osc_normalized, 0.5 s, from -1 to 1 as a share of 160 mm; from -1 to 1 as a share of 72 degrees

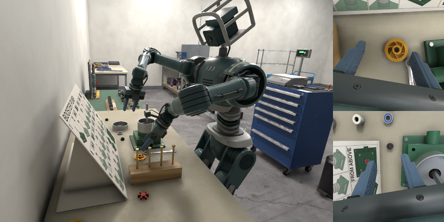R 453 -186 192, 22 -26 -94, -96 -22 -16, 42. L 416 51 89, 56 -17 -81, -29 -96 0, 74. Base. Camera 596 924 523, -29 -91 -29, -96 29 4

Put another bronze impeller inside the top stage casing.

[0.023, -0.075, -0.170, 0.106, 0.073, -0.495, 0.24, -0.119, -0.129, -0.167, -0.002, -0.001, 0.031, -0.35, 0.000, 0.000, 0.000]
